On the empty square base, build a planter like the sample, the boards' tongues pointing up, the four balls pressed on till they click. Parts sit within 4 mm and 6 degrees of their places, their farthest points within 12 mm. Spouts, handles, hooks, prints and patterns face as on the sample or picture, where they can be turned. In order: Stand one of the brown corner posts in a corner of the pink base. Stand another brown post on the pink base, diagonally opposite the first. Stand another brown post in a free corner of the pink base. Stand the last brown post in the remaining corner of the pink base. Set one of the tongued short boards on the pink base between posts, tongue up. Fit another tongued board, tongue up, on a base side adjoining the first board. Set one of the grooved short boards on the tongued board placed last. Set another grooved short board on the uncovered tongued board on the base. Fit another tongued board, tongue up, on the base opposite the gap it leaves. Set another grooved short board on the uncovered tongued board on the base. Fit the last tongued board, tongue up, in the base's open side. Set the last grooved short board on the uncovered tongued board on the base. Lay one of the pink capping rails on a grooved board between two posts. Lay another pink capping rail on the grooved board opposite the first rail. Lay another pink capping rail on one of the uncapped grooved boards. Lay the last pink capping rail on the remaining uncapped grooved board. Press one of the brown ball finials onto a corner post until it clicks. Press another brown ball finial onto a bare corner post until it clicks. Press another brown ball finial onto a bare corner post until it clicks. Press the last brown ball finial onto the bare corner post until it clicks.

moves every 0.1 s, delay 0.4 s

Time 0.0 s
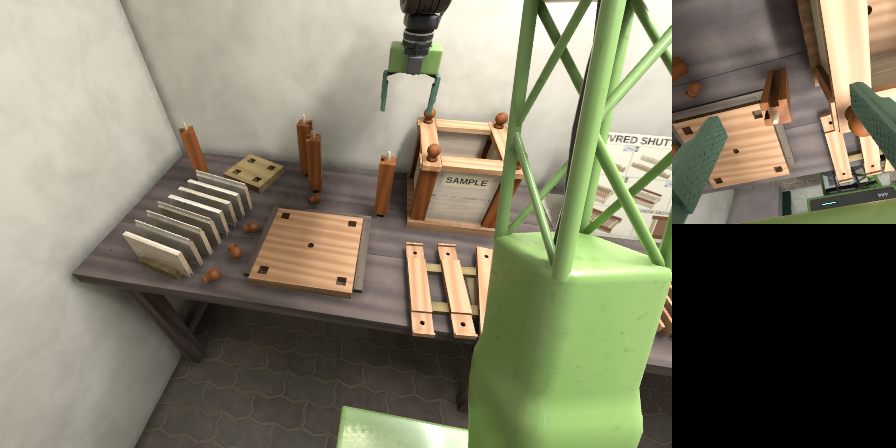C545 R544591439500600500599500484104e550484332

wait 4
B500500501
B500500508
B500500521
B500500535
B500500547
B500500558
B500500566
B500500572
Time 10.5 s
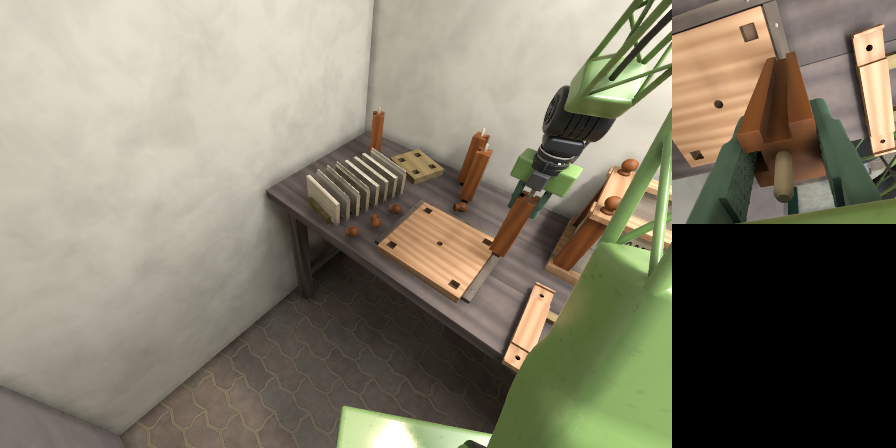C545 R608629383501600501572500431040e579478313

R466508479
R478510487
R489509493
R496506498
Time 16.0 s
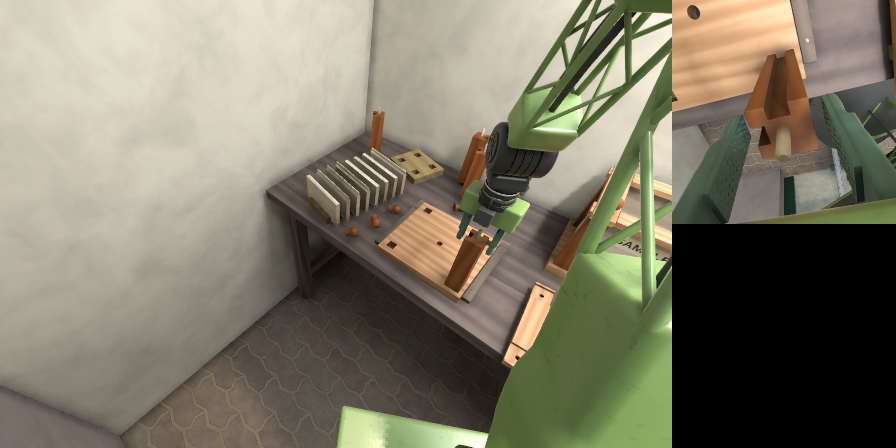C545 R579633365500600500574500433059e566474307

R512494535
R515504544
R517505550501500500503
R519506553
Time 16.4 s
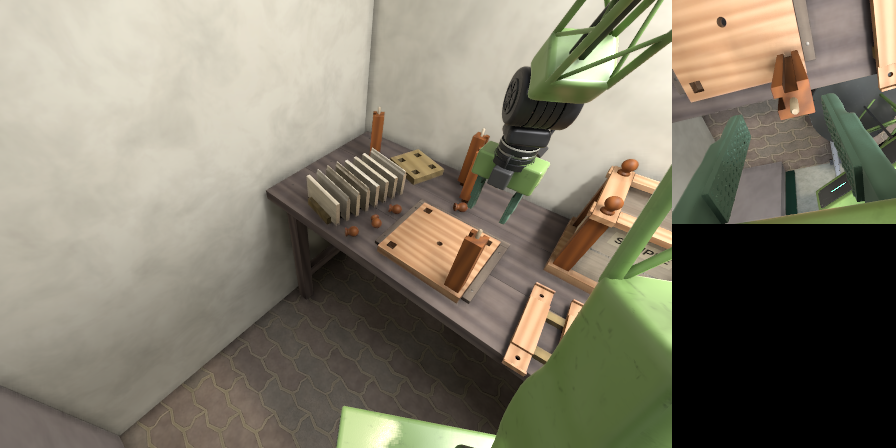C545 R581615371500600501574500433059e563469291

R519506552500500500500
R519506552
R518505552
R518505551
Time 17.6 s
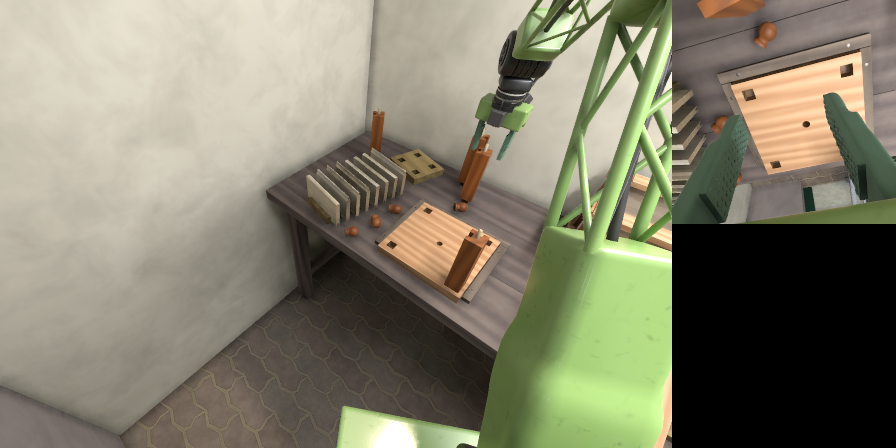C545 R603620435500600500574500432062e578491340

R518505551
R517505548
R515505542
R511504530
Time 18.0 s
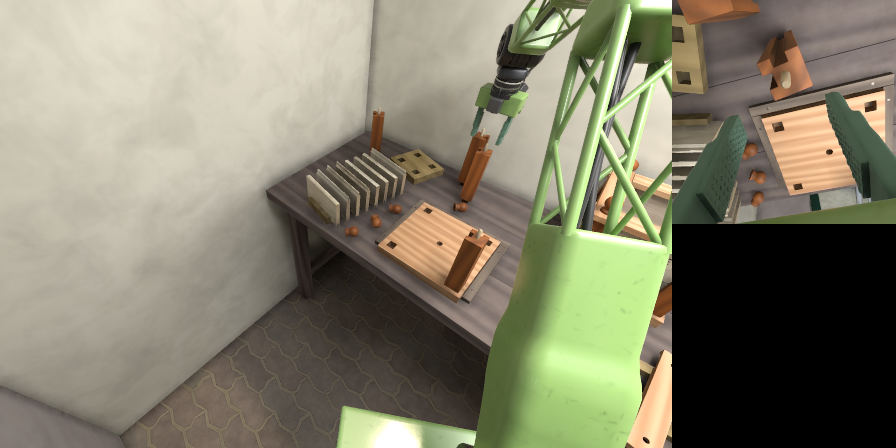C545 R611622457500600500574500432065e583503357

R507502518
R503499508
R501500503
hold
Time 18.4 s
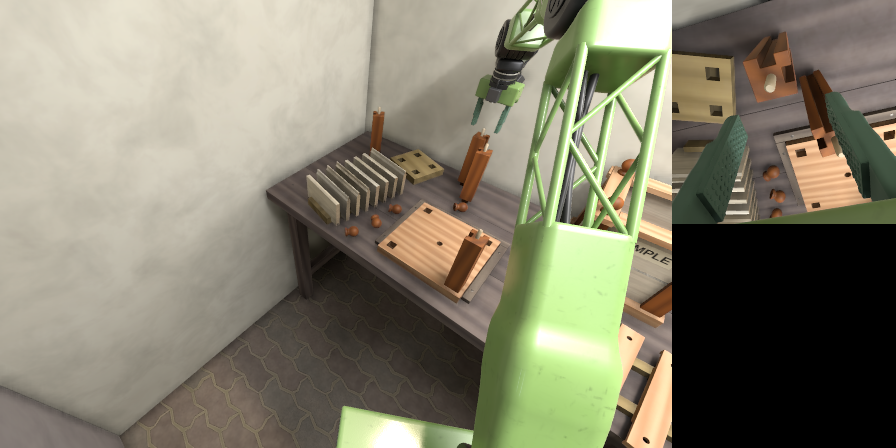C545 R617624477500600500574500432065e588518371

hold
R501506499
R501513500
R501523500
R500530500
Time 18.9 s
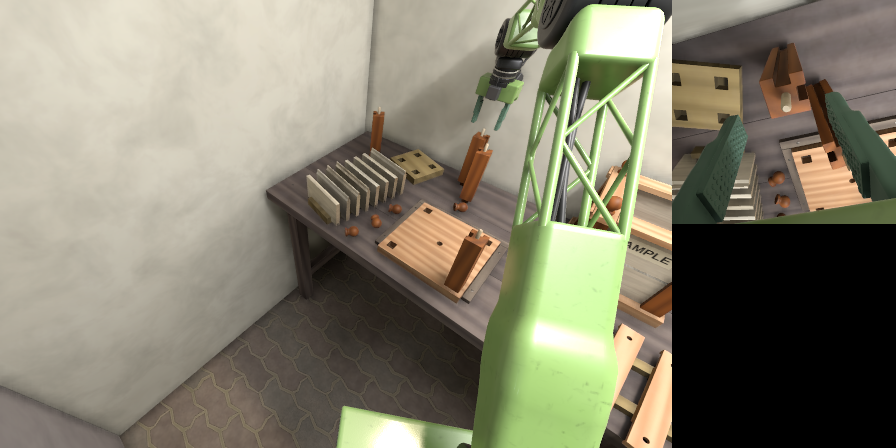C545 R619624480500600500574500432065e589522375

R500533500
R500532500
R500525500
R500516500
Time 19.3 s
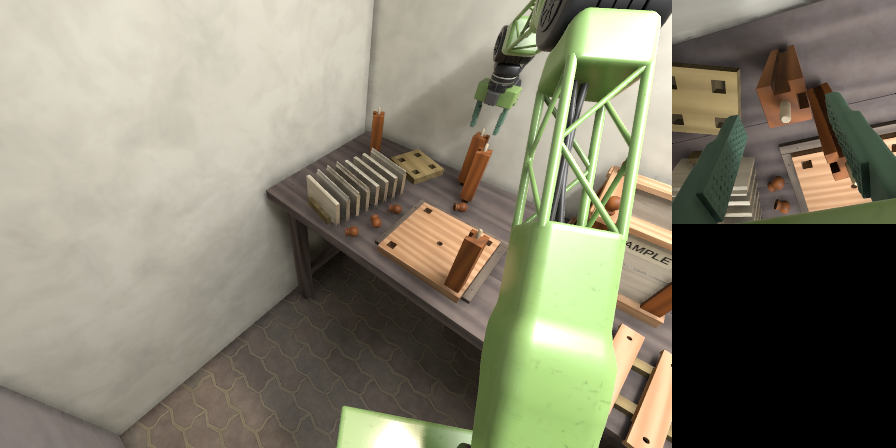C545 R619629480500600501574500432065e590523376

R500507500
hold
hold
R500500500500500500462
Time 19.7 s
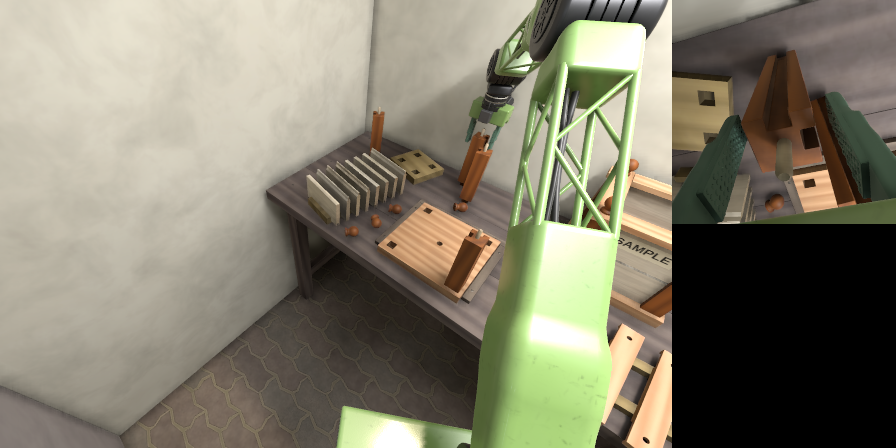C545 R619643480500600500574500432065e591528380

hold
hold
hold
hold
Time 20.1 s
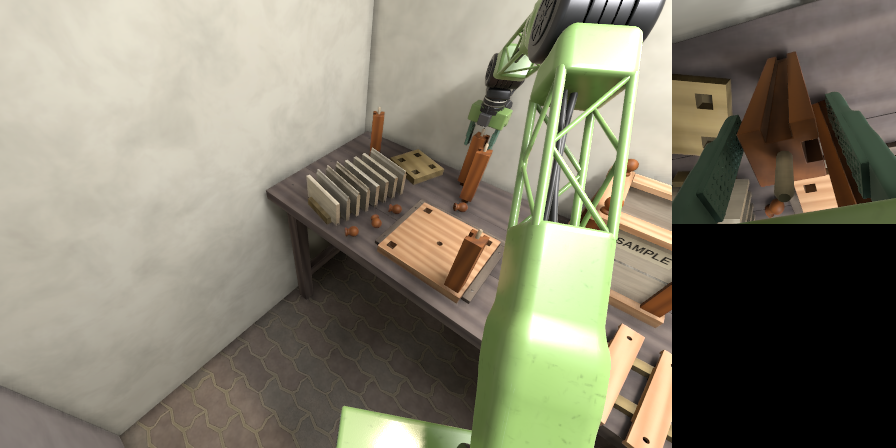C545 R619644480500600501574500432065e591529381

hold
hold
hold
hold
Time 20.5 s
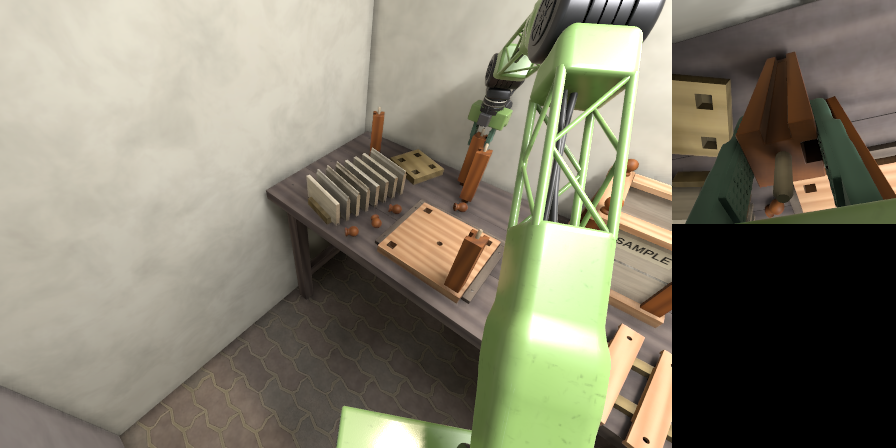C545 R619644480500600501574500432041e591529381

hold
R500494500
R500486500
R500472500
R500460500
R499452499500501500500
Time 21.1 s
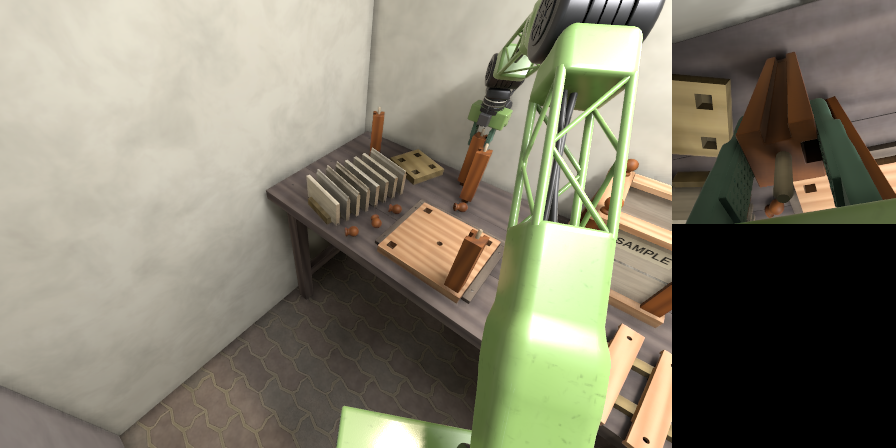C545 R619644480500600500574500432040e591529381

R499450498500502500500
R498450497500503500500
R496450496500504500500
R494453495500505500500
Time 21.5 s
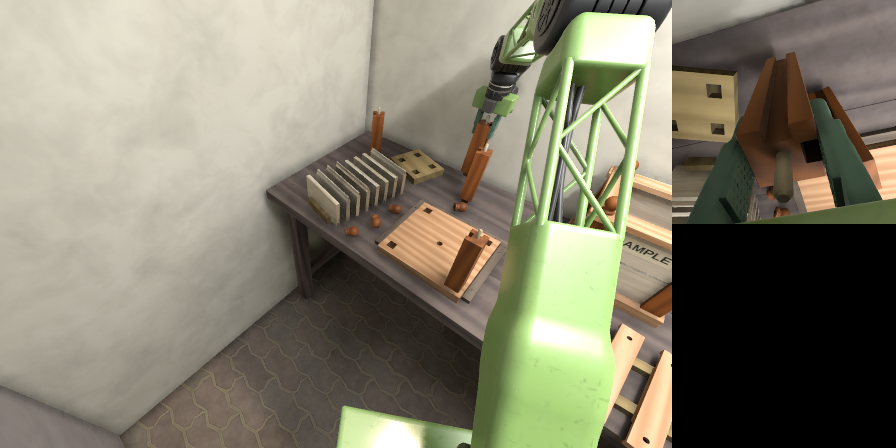C545 R619631480500600501574500432040e590525378

R493455493500507500500
R490458490500510500500
R487462488500513500500
R484471485500516500500
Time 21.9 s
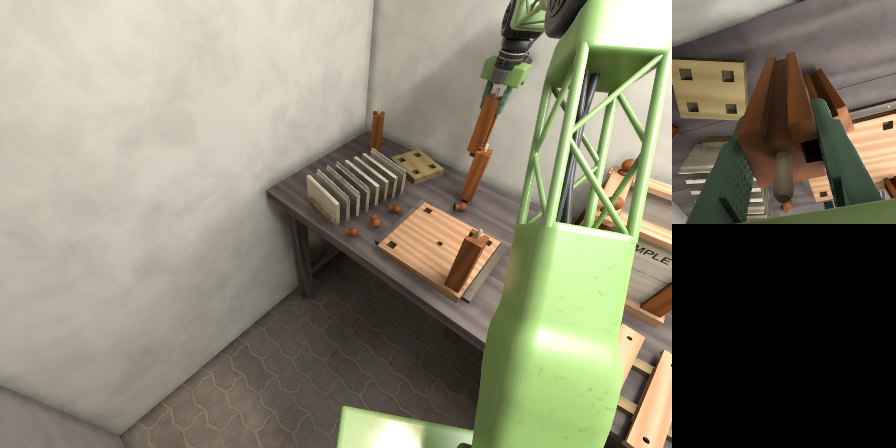C545 R617609479500600501570500429040e588517371

R483480483500517500500
R482489483500518500500
R482497482500519500500
R482505482500519501500
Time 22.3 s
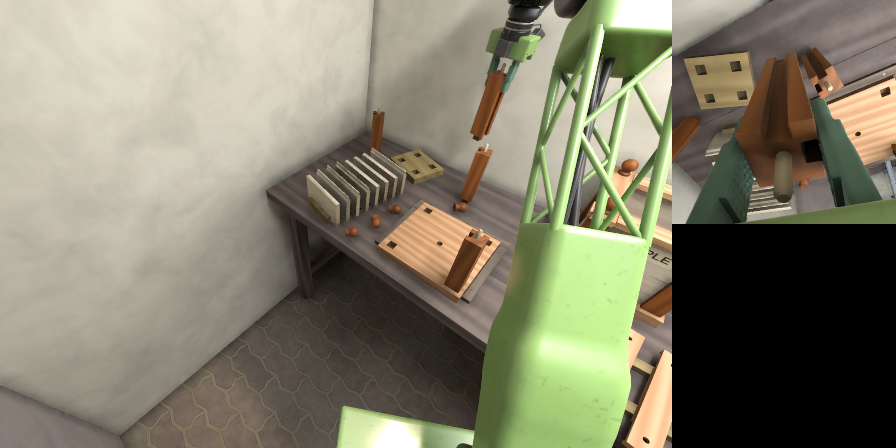C545 R613592474500600501557501418040e584510364

R482509482500518501500
R482513483499518500500
R481516482499518500500
R482519482500518500500
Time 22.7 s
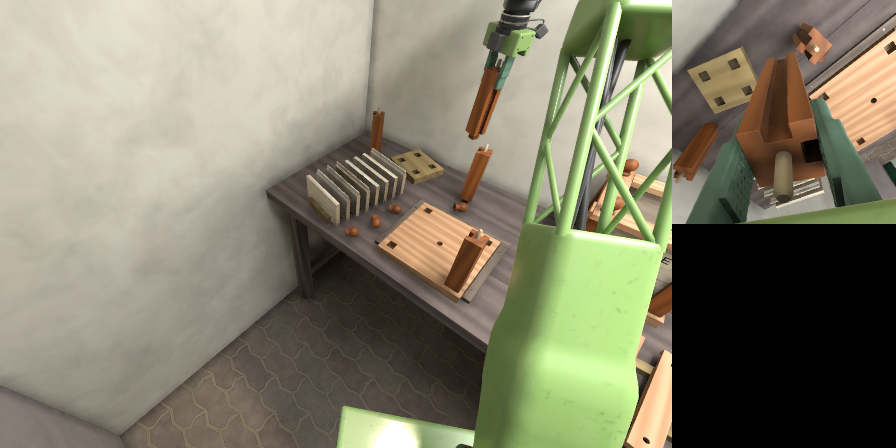C545 R605589466501600501532501405040e579502356

R483520482500518500500
R482521483500519500500
R481522483500519500500
R482522482500518500500
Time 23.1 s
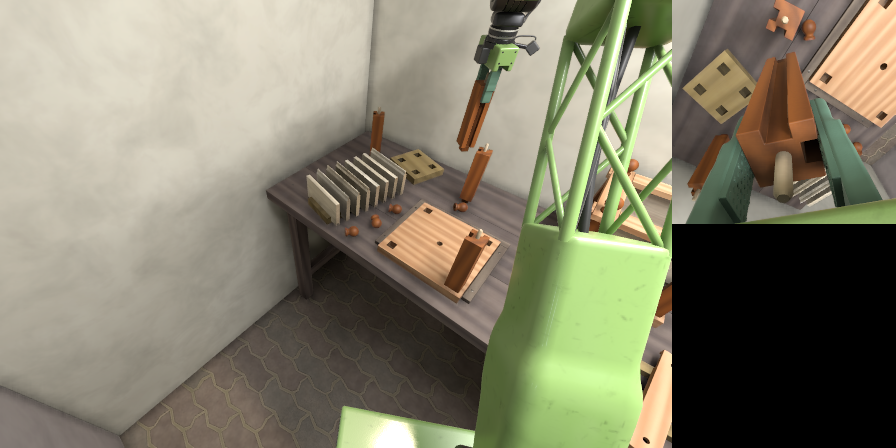C545 R597595459501600500505500400040e575497351

R482524481500518500500
R482526482499518501500
R481527482499518501500
R482530482500519500500
